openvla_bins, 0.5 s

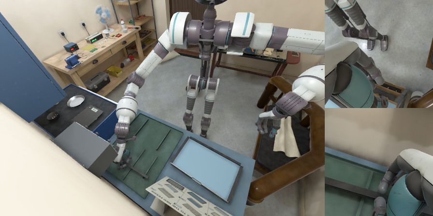R -242 382 981, 29 76 58, -59 62 -51, 2, tips 24 42 133, 27 72 136, 9 56 79. L 613 143 843, 17 92 35, 21 31 -93, 25, tips 21 -35 153, 30 -81 155, 6 -81 155. Base. Camera 992, -10 -66 -74

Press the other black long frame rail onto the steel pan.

143 113 118 108 123 135 1 128 128 128 128 128 128 128 128 128 128 128 128 128 128 128 54 128 128 128 128 128 128 128 128 128 128 128 128
